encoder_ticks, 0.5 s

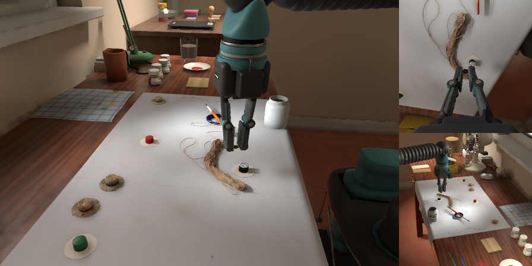R joints 69 13 78 0 89 -87, 245 -480 62, 0 0 -100, -31 95 0, 11. Torso joints 155. Camera 669 -488 302, -87 -11 -48, -13 99 1
2832,2191,2941,2047,3061,1057,11,155

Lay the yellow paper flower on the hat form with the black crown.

2828,2173,2975,2048,3048,1061,9,155
